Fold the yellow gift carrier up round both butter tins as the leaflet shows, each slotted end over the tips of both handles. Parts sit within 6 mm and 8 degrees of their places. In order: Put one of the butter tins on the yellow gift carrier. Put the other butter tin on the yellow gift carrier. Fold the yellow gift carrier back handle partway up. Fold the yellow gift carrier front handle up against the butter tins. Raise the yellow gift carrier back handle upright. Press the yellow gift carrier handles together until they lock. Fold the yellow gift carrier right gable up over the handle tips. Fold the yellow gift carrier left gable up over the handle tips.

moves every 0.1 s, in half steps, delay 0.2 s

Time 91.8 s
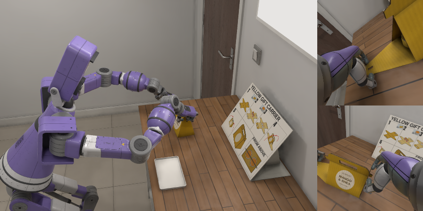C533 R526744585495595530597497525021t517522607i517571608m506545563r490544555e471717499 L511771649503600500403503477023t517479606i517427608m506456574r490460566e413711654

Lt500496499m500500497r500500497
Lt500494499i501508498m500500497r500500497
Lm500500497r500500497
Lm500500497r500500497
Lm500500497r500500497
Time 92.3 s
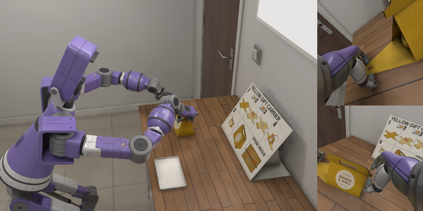C533 R526744585495595530597497525021t516522607i517571608m506545563r490544555e471717499 L511771649503600500403503477023t517479606i516427608m506456569r490460561e413711654

hold
Lt500493498i501509497m500500497r500499497
L502494498t501491498i502510497m500500497
L502484498i502511496m500500497
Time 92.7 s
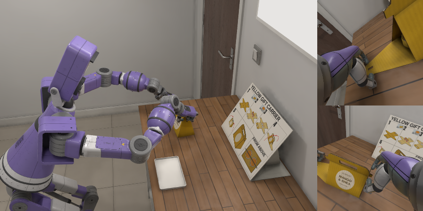C533 R526744585495595530597497525021t516522607i517571608m506545563r490544555e471717499 L511771649503600500403503477023t517479606i516427608m506456567r490459558e413711654

L501472496500500500500m500499498r500499499e501480504
R500504502 L503466493
L504458489
L506448482m500499499r500499499
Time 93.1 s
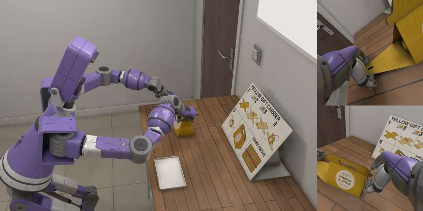C533 R526744585495595530597497525021t516522607i517571608m506545563r490544555e471717499 L511765649502600501403502476023t516480607i517428608m506455563r490458556e413708655

L508442474498500500500
L511440465496500499500
L511444457489500498500
L512450452485500497500
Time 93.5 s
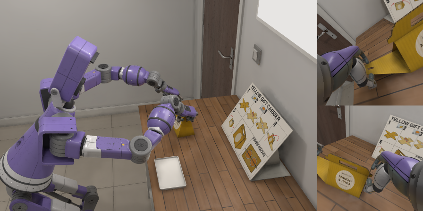C533 R526744585495595530597497525021t516522607i517571608m506545563r490544555e471717499 L512754643503600498403503476024t516480607i517428608m506455563r490457556e414704655

L512462452481500496500
L513472456480500494500e509490494
L512482460481500496500
L510486463483500496500
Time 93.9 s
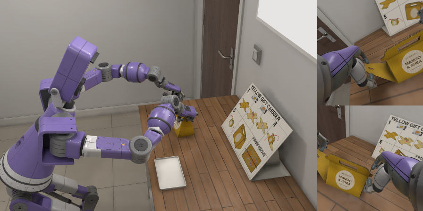C533 R526743585495595530597497525021t516522607i517571608m506545563r490544555e471717499 L515746633506599485403502476023t516480607i517429608m506455563r490457556e415701653

L506492472485500497500t501490496i501509497
L505496476487500497500
L506498480491500498500
L506500480491500498500
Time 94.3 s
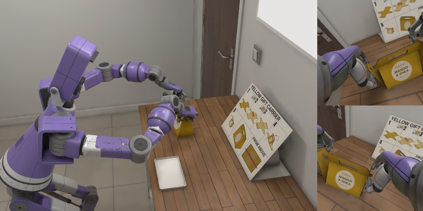C533 R526743586495595531597497525021t516522607i517571608m506545563r490544555e471716499 L516744626508597476403502476023t516479607i517429608m506455563r490457556e416702653

L506500480491500498500
L504502483493500497500
L504502489
hold
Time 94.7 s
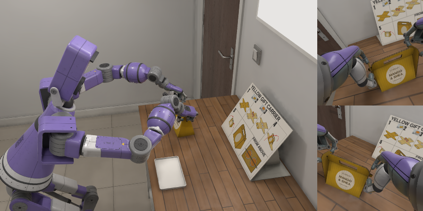C533 R526743586495595530597497525021t516522607i517571608m506545563r490544555e471716499 L517744623510595471403503476022t516479606i517429608m506455563r490457556e417703652

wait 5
Rt500505498i501495498 Lt501495499i501505499
Rt499500500i500499500 Lt500501500i500501500
Rt500499500i500501500 Li500499500
Rt500498500i500502500 Lt500502500i500498500
Rt500497500i500503500 Lt500503500i500497500
Rt500496500i500503500 Lt499503500i499497500
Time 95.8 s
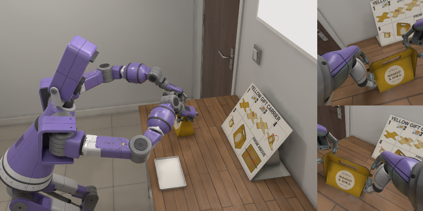C533 R526744585494595530597498525022t516521607i517572608m506545563r490544555e471717499 L518744622510595471403503476024t516480606i517427608m506455563r490457556e417703652

Rt499492505i499508504m500499505r500498504 Lt499508506i499492505m500501504r500501504
Rt499493506i498509506m500500506r500499505 L500500500i498492506m500502507r500501505
Rm500500506r500499505 Li499494504m500502507r500501505
Ri499502502m500500506r500499505 Li500498501m500501507r500501505
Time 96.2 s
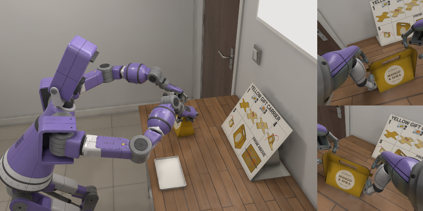C533 R526744586495595530597498525034t515513611i516580612m506544567r490542559e471717499 L518744622510595471403503476035t515487611i515419613m506456566r490458559e417703652

R503496493m500499505r500499505 L497498507m500500505r500501505
R506492480r500499504 L496492519r500501504
R506484464t500496507i500505508 L489482535t500504506i500495508
R506476452t500492511i500510512r500499501 L484474547t500508511i500490512
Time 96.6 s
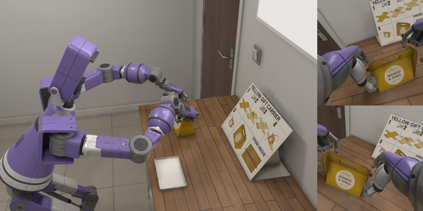C533 R527743584495595530597498525036t515512613i515582614m506544573r490541565e471716498 L517744624510595471403503476037t515489612i515417614m506457573r490459565e416703653

R501464440t499490510i501508509 L475464553t499509510i500493509
R497450431t499493505i501505503 L465452561t498507506i500496504
R489440425t502497502 L457440563t501504502i500498501e455476527
R486436421t503498500i500502500 L450436562e457472526
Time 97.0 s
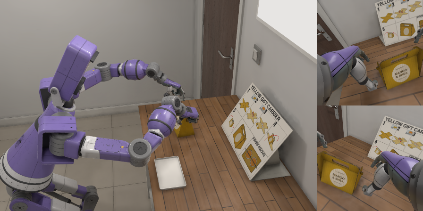C533 R527738574495595530597497525051t515502624i515592625m506544574r490540566e471715488 L513738633510595471403503476051t514498623i515408625m506457574r490460566e410701657

R485438423t501498500e492472436 L450438560t501501500e456476522
R486448436t499499500 L456448551
R492458455 L471458537
R495488479t499500500 L487488517
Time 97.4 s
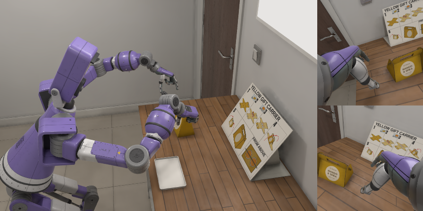C533 R524723557495595531597497524055t516499624i515594625m506544574r490540566e469709475 L502723647510595471403503476054t515501625i515406626m506457574r490460566e401696661

hold
hold
L500500500
R500500500
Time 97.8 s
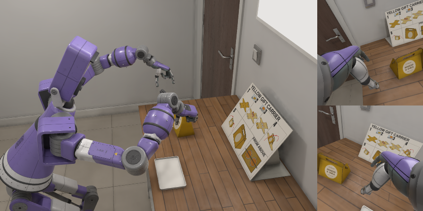C533 R524722554495595530597498525055t515499625i515594625m506544574r490540566e468709473 L501722649510595471403503476055t515501625i515406626m506457574r490460566e400695662

hold
hold
hold
hold
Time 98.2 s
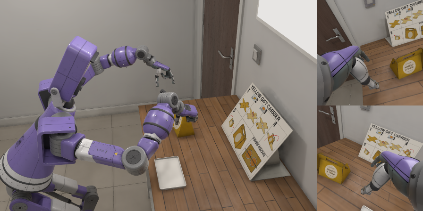C533 R524722554495595530597498525055t515499624i515594625m506544574r490540566e468709474 L501722649510595471403503476055t515501625i515406626m506457574r490460566e400695662

hold
hold
hold
hold
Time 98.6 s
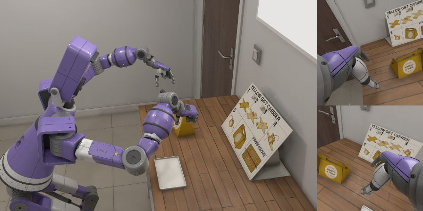C533 R524722554495595530597498525055t515499624i515594625m506544574r490540566e468709474 L501722649510595471403503476055t515501625i515406626m506457574r490460566e400695662

done
